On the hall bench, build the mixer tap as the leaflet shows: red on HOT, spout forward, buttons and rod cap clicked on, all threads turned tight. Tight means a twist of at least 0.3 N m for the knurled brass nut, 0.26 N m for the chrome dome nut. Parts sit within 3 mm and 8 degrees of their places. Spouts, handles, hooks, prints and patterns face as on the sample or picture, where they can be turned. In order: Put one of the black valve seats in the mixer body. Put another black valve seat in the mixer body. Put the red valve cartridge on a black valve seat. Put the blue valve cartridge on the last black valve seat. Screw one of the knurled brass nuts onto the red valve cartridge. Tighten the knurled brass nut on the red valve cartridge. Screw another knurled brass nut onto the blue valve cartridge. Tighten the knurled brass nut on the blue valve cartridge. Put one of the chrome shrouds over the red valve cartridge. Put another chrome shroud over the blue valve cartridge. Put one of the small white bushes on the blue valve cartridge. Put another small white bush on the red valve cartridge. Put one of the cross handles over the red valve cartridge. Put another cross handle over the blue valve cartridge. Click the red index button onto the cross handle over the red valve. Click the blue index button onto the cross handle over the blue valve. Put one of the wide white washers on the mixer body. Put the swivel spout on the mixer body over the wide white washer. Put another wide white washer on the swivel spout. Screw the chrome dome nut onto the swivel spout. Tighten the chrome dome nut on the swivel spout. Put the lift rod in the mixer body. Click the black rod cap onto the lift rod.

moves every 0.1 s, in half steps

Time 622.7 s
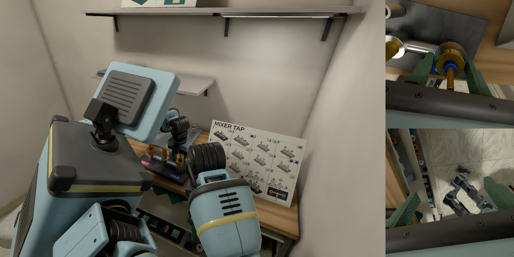C530 R507622333500600500470500404110e518598263 L486656430500600501590500457054e433612486

L500500500500390500500e497490502
L498500501500390500500
L500500500500390500500
L500500500500390500500
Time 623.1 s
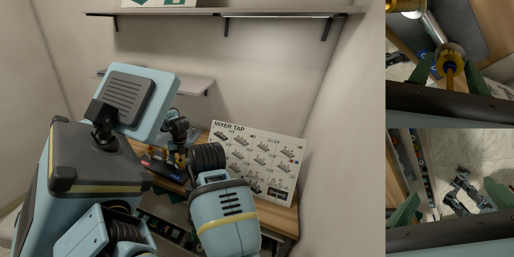C530 R507622333500600500470500404110e518598263 L486656430500600501593500537054e432610486

L500500500500390500500e499484498
L500498500500388500500
L500498500500388500500
L500502500500390500500
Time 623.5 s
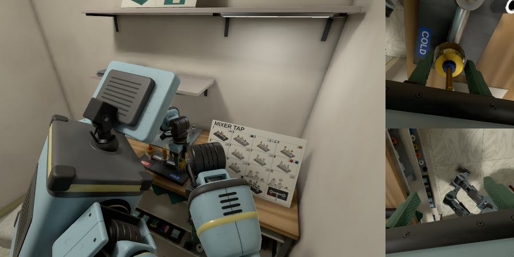C530 R507622333500600500470500404110e518598263 L486656430500600501546499589054e432608486

L500500500500390500500
L500500500500390500500
L500500500500390500500e497484502
L500500500500390500500
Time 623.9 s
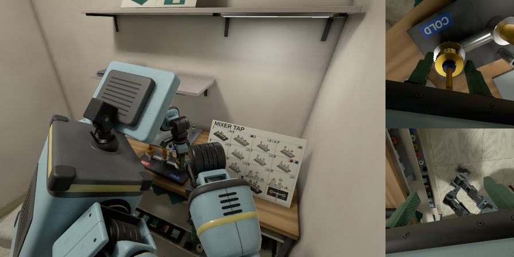C530 R507622333500600500470500404110e518598263 L486656430500600500457500590054e432606486

L500498500500390500500
L500498500500390500500
L500500500500390500500
L500500500500390500500
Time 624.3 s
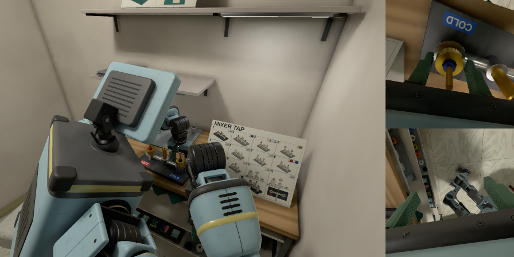C530 R507622333500600500470500404110e518598263 L486656430500600500405500530054e431604486

L500500500500394500500e498480497
L500500500500406500500
L499498498500426500500
L502500499500458500500
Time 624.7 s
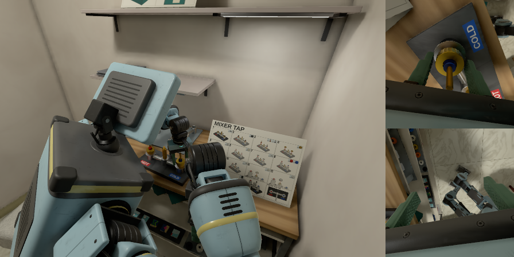C530 R507622333500600500470500404110e518598263 L486656430500600500407500463054e431601485

hold
L500500500500498500500
L500500500500500500484
L500500500
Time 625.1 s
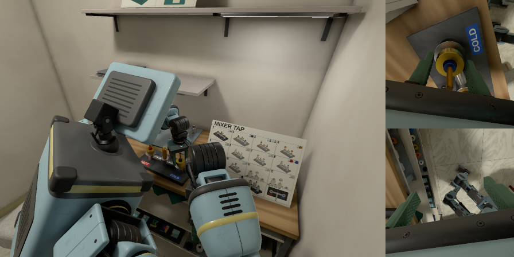C530 R507622333500600500470500404110e518598263 L486656430500600500410500457046e431601485

L500500500
hold
L500500500500506500500
L500500500500530500492
